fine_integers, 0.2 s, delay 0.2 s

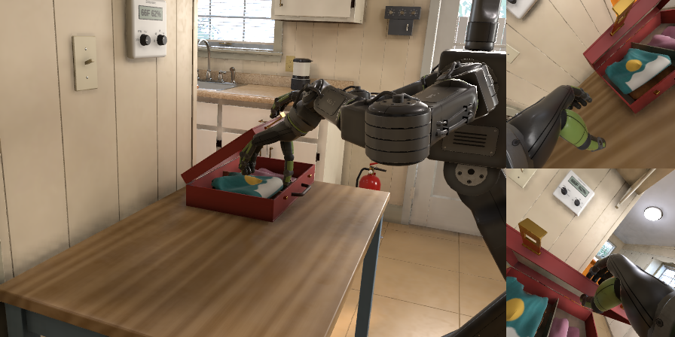R 502 -28 222, 70 0 -72, 72 0 70, 33, tips 15 23 125, 21 70 125, 4 70 125, -13 71 122, -27 73 109. L 429 256 150, 9 -1 -100, -99 13 -9, 78, tips 14 -1 124, 21 -93 125, 4 -93 125, -13 -93 122, -28 -95 107. Base. Camera 75 1256 461, 35 -90 -27, -93 -38 4
50207,-2807,22166,17724,17676,7138,3260,1496,2281,12466,2085,7042,12540,382,7039,12534,-1261,7125,12152,-2735,7294,10943,42863,25601,14953,-20282,23172,-1004,7760,1446,-51,12442,2117,-9317,12518,386,-9304,12496,-1281,-9327,12184,-2759,-9477,10713,0,0,0

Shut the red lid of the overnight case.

48066,-2798,18743,17040,17007,7852,3317,1484,2339,12416,2081,7023,12536,382,7139,12534,-1258,7145,12149,-2730,7314,10943,42873,25592,14967,-20278,23173,-1005,7750,1452,-103,12444,2110,-9289,12512,391,-9269,12497,-1277,-9348,12183,-2733,-9432,10710,0,13,1
